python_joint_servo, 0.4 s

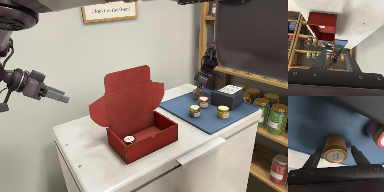R joints 70 36 -119 41 -29 22 77, 629 -366 884, 28 20 -94, -59 81 0, 78. L joints 85 48 -113 43 -71 70 -2, 551 341 1096, -1 -81 -59, 100 0 -2, 50. Torso joints 915. Base. Camera -151 459 1363, 78 -48 -40, -55 -84 -6
right.servo_j([1.226, 0.621, -2.076, 0.720, -0.506, 0.389, 1.345])
right.gripper.move(0.078)
left.servo_j([1.482, 0.833, -1.970, 0.752, -1.236, 1.227, -0.033])
left.gripper.move(0.050)
torso.move(0.915)
base.move(0.000, 0.000, 0.000)

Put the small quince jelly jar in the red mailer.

right.servo_j([1.227, 0.623, -2.075, 0.721, -0.508, 0.388, 1.344])
right.gripper.move(0.038)
